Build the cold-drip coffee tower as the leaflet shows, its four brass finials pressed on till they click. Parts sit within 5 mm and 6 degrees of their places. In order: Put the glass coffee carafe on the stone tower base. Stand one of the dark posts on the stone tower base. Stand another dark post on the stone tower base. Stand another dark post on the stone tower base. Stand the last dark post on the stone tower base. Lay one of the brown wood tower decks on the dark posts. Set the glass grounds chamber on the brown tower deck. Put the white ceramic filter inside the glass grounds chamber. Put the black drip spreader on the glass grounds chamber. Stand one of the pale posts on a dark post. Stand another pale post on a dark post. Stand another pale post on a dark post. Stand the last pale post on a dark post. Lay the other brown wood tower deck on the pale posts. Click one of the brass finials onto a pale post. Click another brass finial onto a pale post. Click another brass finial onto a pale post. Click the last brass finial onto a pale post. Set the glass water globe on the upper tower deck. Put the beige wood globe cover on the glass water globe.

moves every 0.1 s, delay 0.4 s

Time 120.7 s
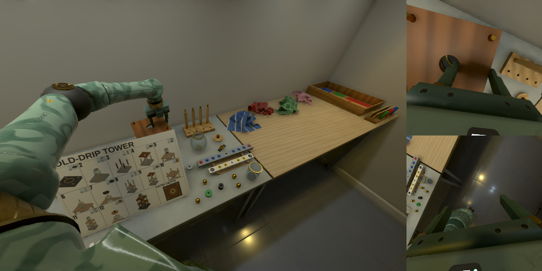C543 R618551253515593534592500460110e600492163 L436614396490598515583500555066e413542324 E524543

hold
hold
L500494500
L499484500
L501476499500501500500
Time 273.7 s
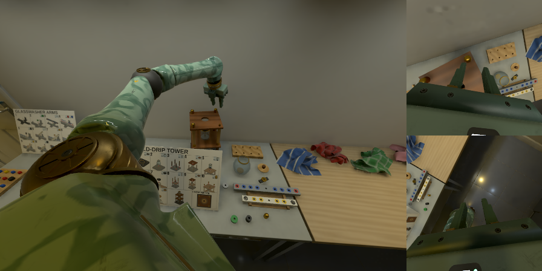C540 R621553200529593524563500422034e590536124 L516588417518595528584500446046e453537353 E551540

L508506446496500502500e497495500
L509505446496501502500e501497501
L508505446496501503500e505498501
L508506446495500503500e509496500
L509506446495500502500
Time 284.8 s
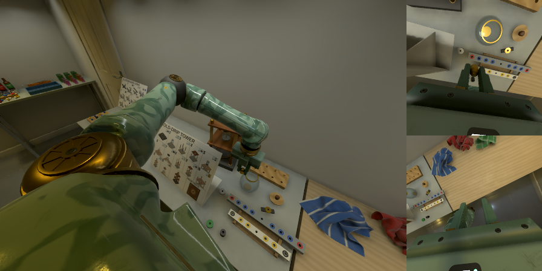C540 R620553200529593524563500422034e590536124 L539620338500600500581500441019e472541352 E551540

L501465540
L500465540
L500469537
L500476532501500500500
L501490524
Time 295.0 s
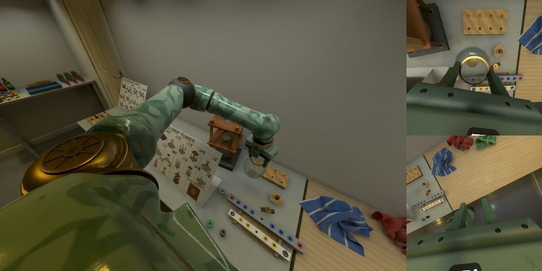C540 R620553200529593524563500422034e590536124 L557615347518597516563501422060e480543351 E551540

L497445506500499500500
L495446512500498500500
L491451522500497500500
L486458531501496500500
L482467539501495499500
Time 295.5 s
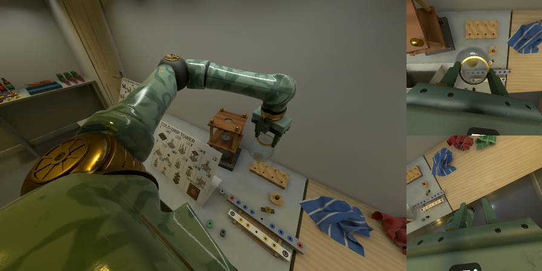C540 R620553200529593524563500422034e590536124 L557585347518597515563500422060e476528351 E551540

L480477544500494499500
L478487548500493500500
L478494550501493500500
L477498550501494500500e490504502
L477500549501493500500e493503501
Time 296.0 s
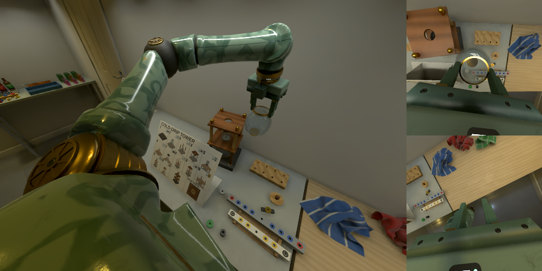C540 R620553200529593524563500422034e590536124 L550563363518597517568500427060e470519350 E551540

L478501548501493500500
L479503546501494500500
L484511536501495500500
L489518524
L494520512501499500500
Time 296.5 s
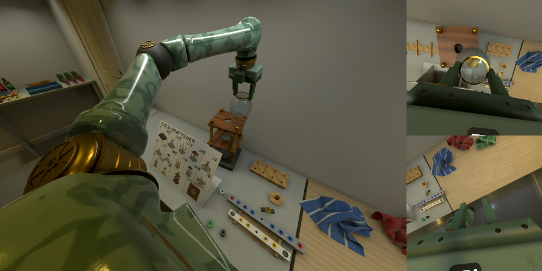C540 R620553200529593524563500422034e590536124 L537561389515597519577500436060e464521350 E551540

L498518503500499499500
L500511499
L500503499500500500500
hold
hold
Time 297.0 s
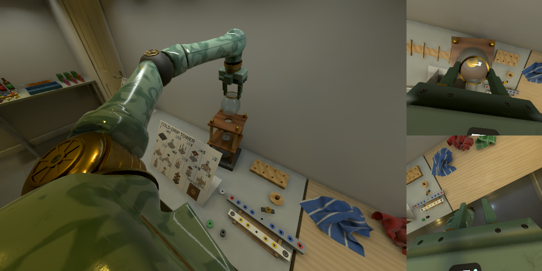C540 R620553200529593524563500422034e590536124 L530569404514597520581500441060e464526351 E551540

hold
hold
L501505500498500501500
L501510500497500501500
L501512500
L500510500499500500500
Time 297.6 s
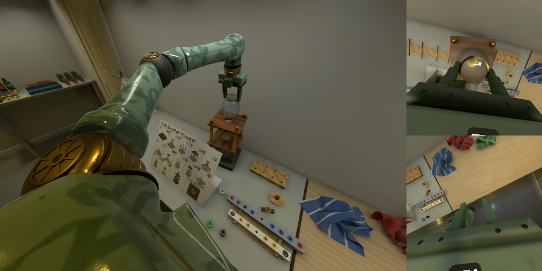C540 R620553200529593524563500422034e590536124 L530571404514597520581500441060e464527352 E551540

L499508500
L499507499
L500507499
L500507500
hold
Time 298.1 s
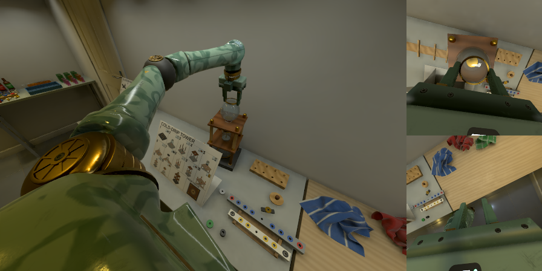C540 R620553200529593524563500422034e590536124 L531577404514598516581499441060e465529352 E551540

hold
hold
hold
L499501499500500500521
hold
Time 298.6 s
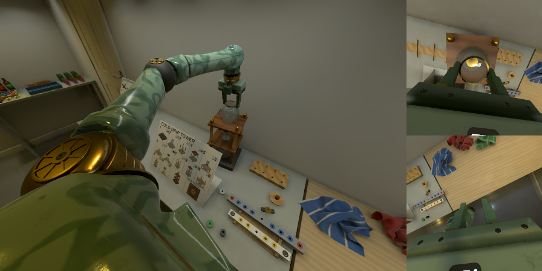C540 R620553200529593524563500422034e591536124 L531580404514598517581499441060e465531352 E551540

hold
hold
L500494500
L500485500
L501473499
L503462497
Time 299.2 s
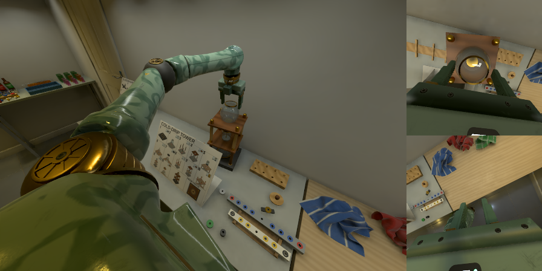C540 R620553200529593524563500422034e591536124 L531581404514598517581498441081e465531352 E551540

L506464492501501500464e505481496
L510476486501503499500
L515494480501504498500
L520512475502505498500
L523525472502506498500
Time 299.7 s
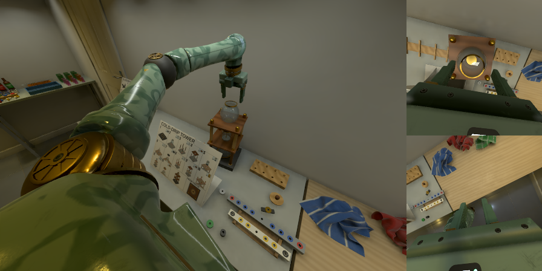C540 R620553200529593524563500422034e591536124 L531570403514598516581498441081e467527352 E551540

L524533469502506497500
L523536469502506497500
L523537469502507497500
L523537469502507496500
L524537469502506496500
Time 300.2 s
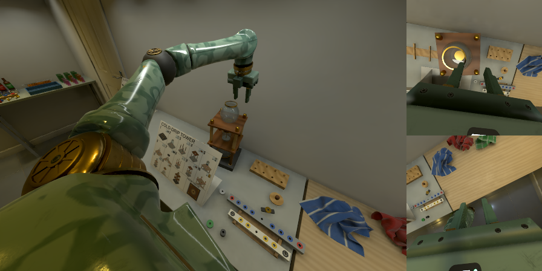C540 R621553200529593524563500422034e590536124 L541570392518597519576498435045e466526351 E551540

L524537469502506497500e513511499
Re500500500 L523537469502506497500
L523536469502506497500
L523537470502506497500
L524536470502506497500
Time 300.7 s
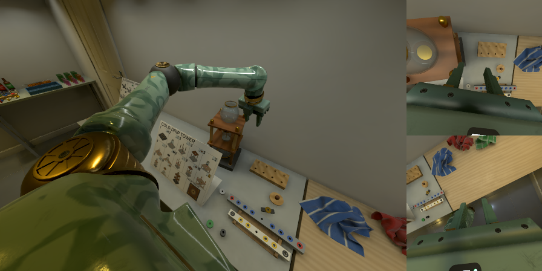C540 R621553200529593524563500422034e590536124 L554590376526594520568498426045e469534352 E551540

L523536469502507497500
L523536469502507497500
L523536470502506496500
L524537470503506496500e525521488
L524536470503506497500
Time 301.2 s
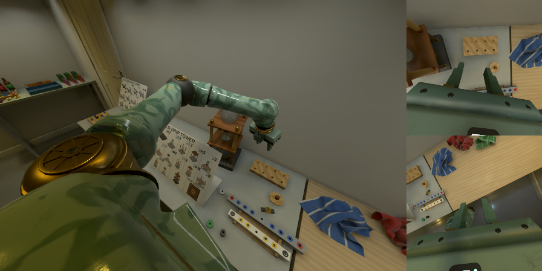C540 R621553200529593524563500422034e590536124 L568610359532592521559498419045e480543351 E551540

L524536470502506497500
L523536470502506497500
L520538473502505497500
L515539480502504497500
L510535489
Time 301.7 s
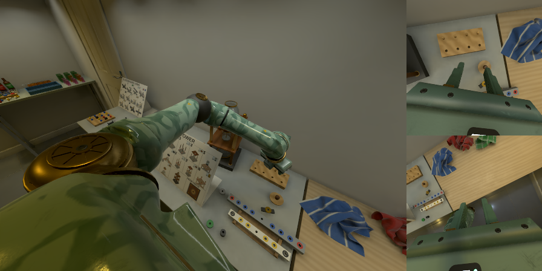C540 R620553200529593524563500422034e591536124 L581630343540589521548499412045e493554345 E551540

L504527496501501499500
L500516500e503507493
L499506501
hold
hold
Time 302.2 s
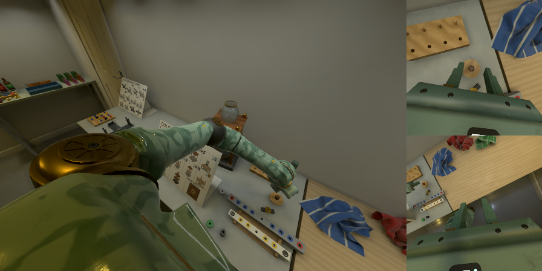C540 R620553200529593524563500422034e590536124 L591651330545587520541499409045e504569334 E551540

L500506501
L500514502
L500520502
L501522502
L500521502
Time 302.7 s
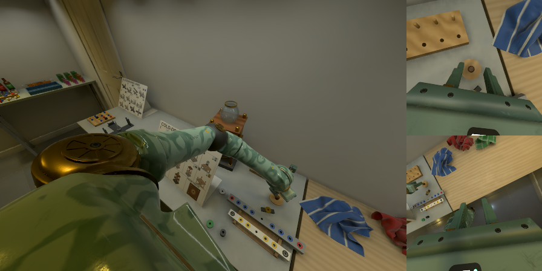C540 R621553200529593524563500422034e590536124 L591656330546587520540500409045e505571332 E551540

L500517500
L500512500
L500508500
hold
L500501500
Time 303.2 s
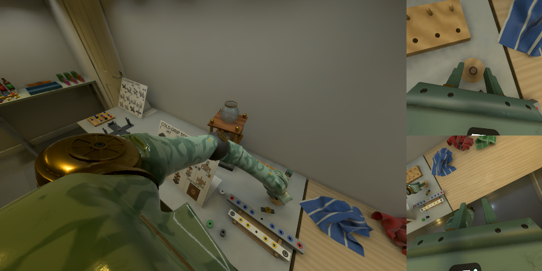C540 R620553200529593524563500422034e590536124 L591666331545587520541500409045e507578326 E551540

L499500500500500500460
L499500499500500500460
L500499500500500500460
hold
hold
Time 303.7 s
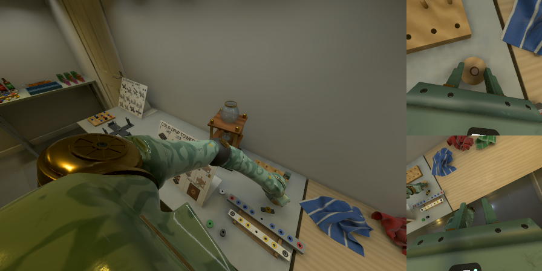C540 R621553200529593524563500422034e590536124 L591670332546587520541500409045e507580324 E551540

hold
L499489500
L499478500
L499465500e495477520
L499455500e494470523
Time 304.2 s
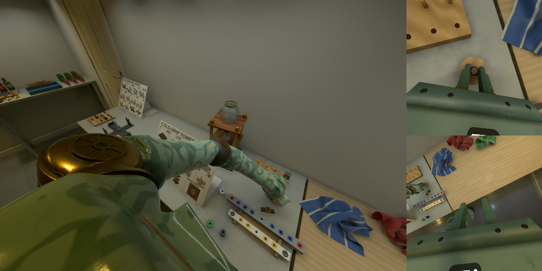C540 R621553200529593524563500422034e590536124 L591670332545587520541500409018e507580324 E551540

L499448500e492468523
L499446500e493469520
L498445503500499501500e493468517
L495446506e491468516
L492448510500498500500e487468516
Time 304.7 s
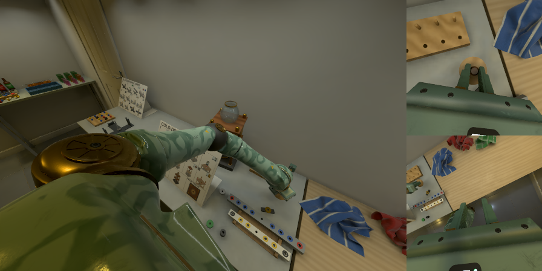C540 R621553200529593524563500422034e590536124 L591653332546586520541500409018e505571332 E551540

L489449514500497500500
L485451519500496501500
L482453523500495501500
L479457527500495500500
L476460530500494500500
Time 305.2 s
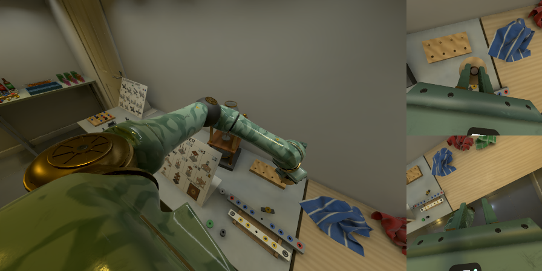C540 R621553200529593524563500422034e590536124 L589624335546586521543500410018e499554342 E551540

L473465534500493500500
L472468536500492501500
L471470537500492501500e469484507
L470471537500493500500e470483505
L470471538500493500500e470487504
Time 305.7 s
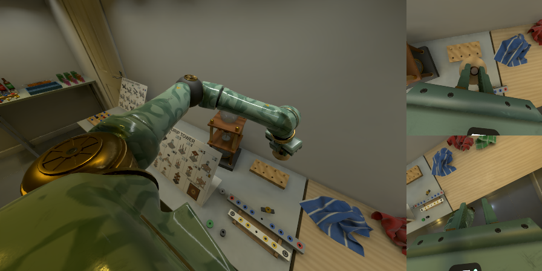C540 R621553200529593524563500422034e590536124 L577600348543586526551500414018e486541349 E551540

L470471538500492500500
L470471537500492500500
L471471537500492500500
L471472537500492501500
L471471537500492500500
